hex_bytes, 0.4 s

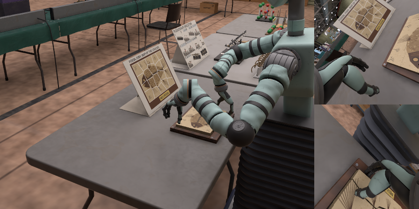R 339 730 1441, -26 95 15, 81 30 -50, 49, tips 13 9 105, 18 72 105, 4 70 105. L 84 669 1244, 0 100 1, 67 0 -74, 55, tips 12 -5 104, 18 -73 106, 3 -73 105. Base. Camera 771, 1 44 90, 100 -2 0

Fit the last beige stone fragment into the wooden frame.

7F97FA80380080080067A8008008007FF7F080B7FF7F07FF800800800800800800502800800800800800800800800800800800800
